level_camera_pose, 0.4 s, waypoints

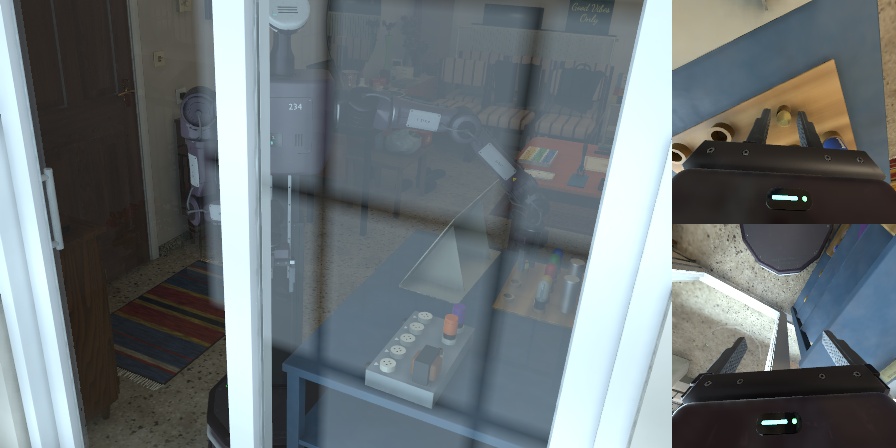R -149 834 1468, 0 100 0, 99 0 11, 110. L 645 928 1827, 0 100 0, 84 0 54, 38. Base. Camera 961, 1 40 91, 100 -3 0
R463709617500600500599500511110 L661732707500600500584500554038 B500500500

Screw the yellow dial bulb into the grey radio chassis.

L661732707500600500584500554000
